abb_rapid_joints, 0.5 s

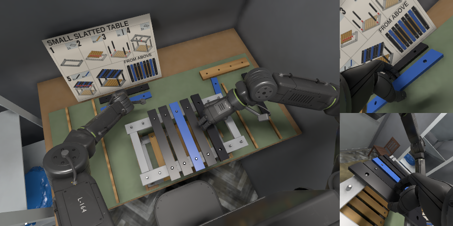R joints 51 60 -58 130 95 -60 -32, 359 -101 246, 0 13 -99, -2 99 13, 25, tips 12 20 105, 20 57 106, 5 57 105, -9 36 47, -18 35 43. L joints 71 22 -109 62 42 -39 75, 643 138 32, 0 0 -100, -100 -3 0, 35, tips 13 -16 105, 20 -63 106, 5 -63 106, -8 -33 55, -18 -33 50. Torso joints 851. Base. Camera 212 102 847, 35 -15 -92, -35 -94 2
T_ROB_R: MoveAbsJ [50.8,60.0,-58.2,130.0,95.4,-60.3,-32.0], vmax, fine, tool0;
T_ROB_R: g_MoveTo 24.6;
T_ROB_R: Set_thumb [12.4,19.9,104.6];
T_ROB_R: Set_index [19.5,57.2,105.6];
T_ROB_R: Set_middle [5.3,57.1,105.4];
T_ROB_R: Set_ring [-8.7,36.2,47.2];
T_ROB_R: Set_little [-18.4,35.4,42.9];
T_ROB_L: MoveAbsJ [70.5,22.1,-108.9,61.7,42.2,-38.9,75.1], vmax, fine, tool0;
T_ROB_L: g_MoveTo 34.9;
T_ROB_L: Set_thumb [12.5,-15.6,104.8];
T_ROB_L: Set_index [20.4,-62.8,105.8];
T_ROB_L: Set_middle [5.0,-63.4,105.6];
T_ROB_L: Set_ring [-8.3,-33.4,55.4];
T_ROB_L: Set_little [-18.1,-32.5,50.2];
Set_torso [850.8];
Set_base [0.0,0.0,0.0];

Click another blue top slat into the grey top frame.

T_ROB_R: MoveAbsJ [50.8,60.0,-58.2,130.0,95.4,-60.3,-31.9], vmax, fine, tool0;
T_ROB_R: g_MoveTo 9.9;
T_ROB_R: Set_thumb [14.9,41.5,98.4];
T_ROB_R: Set_index [19.0,46.1,102.0];
T_ROB_R: Set_middle [4.4,46.7,101.2];
T_ROB_R: Set_ring [-8.8,36.4,47.1];
T_ROB_R: Set_little [-17.9,35.0,42.9];
T_ROB_L: MoveAbsJ [70.2,22.2,-108.8,61.9,41.6,-39.0,75.5], vmax, fine, tool0;
T_ROB_L: g_MoveTo 34.7;
T_ROB_L: Set_thumb [12.5,-15.7,104.8];
T_ROB_L: Set_index [19.4,-62.9,104.8];
T_ROB_L: Set_ring [-8.3,-33.4,55.3];
T_ROB_L: Set_little [-17.9,-32.5,50.2];
Set_base [-0.1,0.0,0.0];
